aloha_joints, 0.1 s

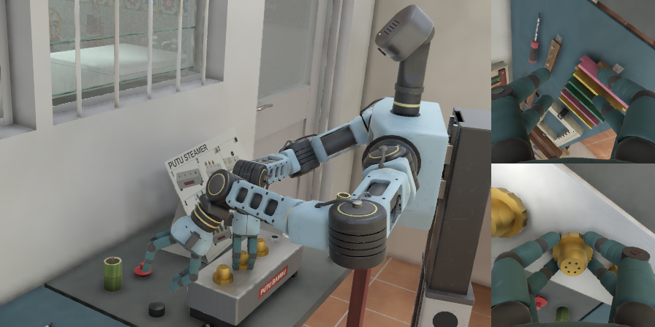R joints 59 -9 -75 79 -125 101 155, 381 127 117, 0 0 -100, -27 96 0, 25, tips 19 -22 130, 19 19 131, -19 25 131, -19 -23 131. L joints 67 86 -74 124 -126 69 -123, 491 387 202, 52 19 -83, -82 -14 -55, 50, tips 19 33 131, 19 -33 131, -19 -33 131, -19 33 131. Torso joints 738. Base. Camera 119 1395 826, 20 -92 -33, -97 -23 7
[1.163, 1.493, -1.287, 2.157, -2.201, 1.196, -2.150, 0.45, 0.019, 0.033, 0.131, 0.019, -0.033, 0.131, -0.019, -0.033, 0.131, -0.019, 0.033, 0.131, 1.034, -0.153, -1.313, 1.372, -2.175, 1.757, 2.697, 0.22, 0.019, -0.022, 0.130, 0.019, 0.019, 0.131, -0.019, 0.025, 0.131, -0.019, -0.023, 0.131, 0.738, 0.000, 0.000, 0.000]

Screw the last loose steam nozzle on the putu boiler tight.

[1.151, 1.372, -1.279, 2.075, -2.164, 1.265, -1.887, 0.46, 0.019, 0.034, 0.131, 0.019, -0.034, 0.131, -0.019, -0.034, 0.131, -0.019, 0.034, 0.131, 1.031, -0.159, -1.294, 1.368, -2.182, 1.773, 2.775, 0.29, 0.019, -0.027, 0.130, 0.019, 0.026, 0.131, -0.019, 0.030, 0.131, -0.019, -0.029, 0.131, 0.738, 0.000, 0.000, 0.000]
